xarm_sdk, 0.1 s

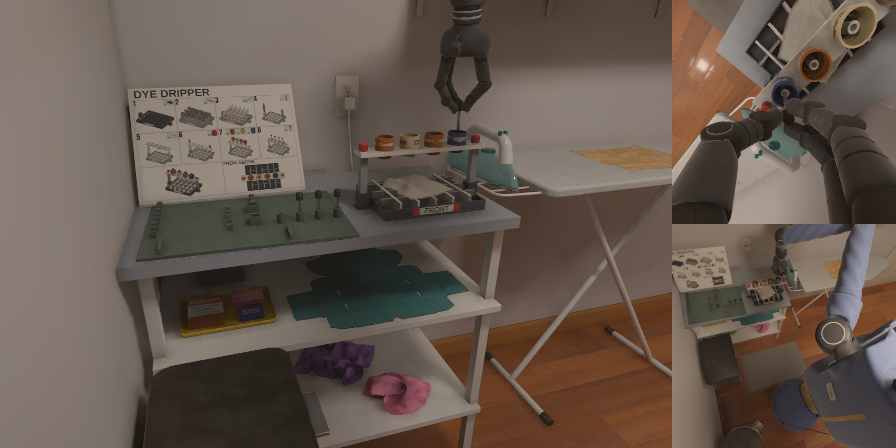R -68 -954 242, -15 -13 -98, 58 -82 2, 0, tips 0 -12 177, 15 11 178, -15 11 178. Base. Camera 619 -34 402, -34 -86 -39, -93 37 0
arm.set_servo_cartesian([-68.1, -954.3, 242.2, 178.6, 11.5, 35.1])
arm.set_gripper_position(2)
arm.move_thumb(0.0, -12.1, 176.6)
arm.move_index(15.2, 11.0, 178.1)
arm.move_middle(-15.2, 10.5, 177.9)
base.move(0.0, 0.0, 0.0)

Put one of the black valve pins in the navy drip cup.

arm.set_servo_cartesian([-69.2, -953.9, 240.6, 177.9, 10.8, 34.9])
arm.move_thumb(0.0, -2.6, 172.8)
arm.move_index(15.2, 3.1, 174.6)
arm.move_middle(-15.2, 3.7, 175.2)
